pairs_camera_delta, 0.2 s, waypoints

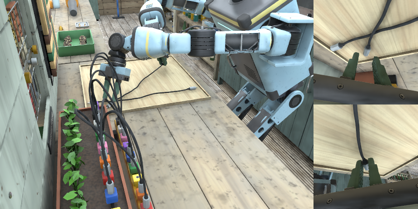R 31 -206 1366, 24 51 83, -87 -26 42, 13. L -181 -28 1074, -20 98 6, 91 21 -37, 30. Base. Camera 577, 0 -86 -52

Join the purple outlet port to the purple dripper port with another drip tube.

R: position x=+0 y=+0 z=+0 rotation rx=+0.0 ry=+0.7 rz=-0.1 grip=-13 | L: position x=+0 y=+18 z=+10 rotation rx=-0.1 ry=-0.6 rz=-0.3 | base forward=+0 left=+0 turn_left=+0.0
